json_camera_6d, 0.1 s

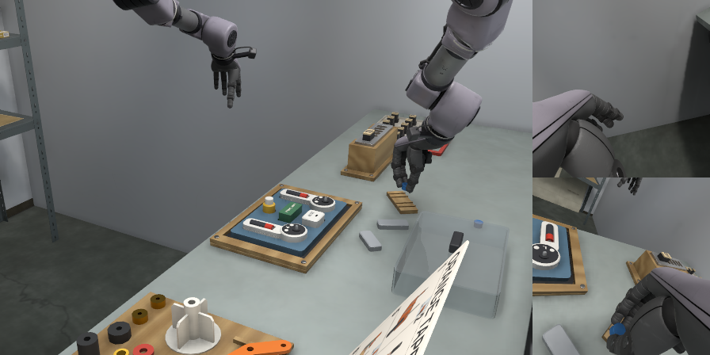R 297 12 1199, -2 92 39, -34 -37 86, 12, tips 15 33 125, 22 59 125, 5 61 126, -12 41 60, -27 38 54. L -96 -226 1608, -1 92 40, -7 40 -92, 96, tips 15 12 123, 26 -105 124, 5 -106 125, -16 -106 122, -40 -102 103. Base. Camera 569, 1 -92 -40
{"right": {"position": [0.297, 0.012, 1.199], "rotation": [-0.939, 0.120, -0.322, -0.343, -0.373, 0.862], "gripper": 0.012, "thumb": [0.015, 0.033, 0.125], "index": [0.022, 0.059, 0.125], "middle": [0.005, 0.061, 0.126], "ring": [-0.012, 0.041, 0.060], "little": [-0.027, 0.038, 0.054]}, "left": {"position": [-0.096, -0.226, 1.608], "rotation": [0.997, 0.040, -0.059, -0.070, 0.396, -0.916], "gripper": 0.096, "thumb": [0.015, 0.012, 0.123], "index": [0.026, -0.105, 0.124], "middle": [0.005, -0.106, 0.125], "ring": [-0.016, -0.106, 0.122], "little": [-0.040, -0.102, 0.103]}, "base": [0.000, 0.000, 0.000]}

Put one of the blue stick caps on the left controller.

{"right": {"position": [0.248, 0.009, 1.199], "rotation": [-0.966, 0.089, -0.244, -0.260, -0.390, 0.883], "gripper": 0.000, "thumb": [0.016, 0.039, 0.123], "index": [0.022, 0.056, 0.124], "middle": [0.005, 0.059, 0.125], "ring": [-0.011, 0.041, 0.059], "little": [-0.027, 0.039, 0.054]}, "left": {"position": [-0.096, -0.226, 1.608], "rotation": [0.997, 0.041, -0.059, -0.070, 0.397, -0.915], "gripper": 0.096, "thumb": [0.015, 0.012, 0.123], "index": [0.026, -0.105, 0.124], "middle": [0.005, -0.106, 0.125], "ring": [-0.016, -0.106, 0.122], "little": [-0.040, -0.102, 0.103]}, "base": [0.000, 0.000, 0.000]}
